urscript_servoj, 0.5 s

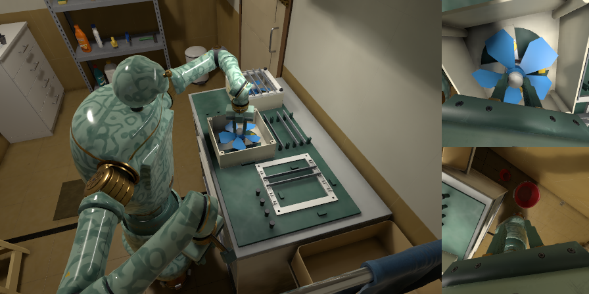R joints 134 77 -99 127 154 -128 121, 390 -340 995, 0 0 -100, -41 -91 0, 38. L joints 113 55 -93 126 133 -110 17, 429 216 918, 0 0 -100, 100 0 0, 31. Torso joints 211. Base. Camera 487 -575 1659, -12 67 -73, 99 14 -4
servoj([2.3409, 1.3506, -1.7196, 2.2222, 2.6805, -2.2405, 2.1163]) # right
rq_move(167) # right
servoj([1.9765, 0.9580, -1.6177, 2.2009, 2.3208, -1.9267, 0.2899]) # left
rq_move(184) # left
set_torso([0.211])
set_base([0.000, 0.000, 0.0000])

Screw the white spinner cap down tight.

servoj([2.3401, 1.3504, -1.7197, 2.2215, 2.6796, -2.2400, 2.1152]) # right
servoj([1.8003, 0.9464, -1.4156, 2.1977, 2.3602, -2.0879, -0.7547]) # left
rq_move(195) # left
set_base([0.000, 0.000, -0.0002])
